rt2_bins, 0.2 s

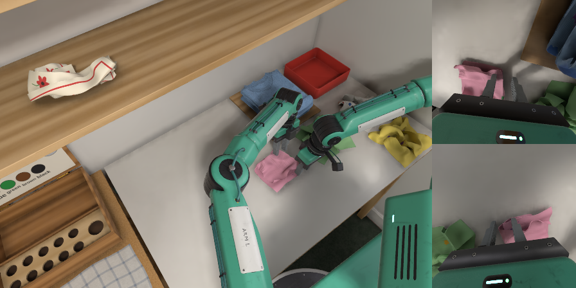R 454 -207 25, 7 19 -98, -7 98 18, 33. L 561 -196 25, -18 16 -97, 8 -98 -18, 33. Base. Camera 134 279 938, 52 -26 -81, -53 -84 -7

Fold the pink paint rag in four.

0 126 123 146 128 128 128 167 131 124 146 128 128 128 166 128 128 128
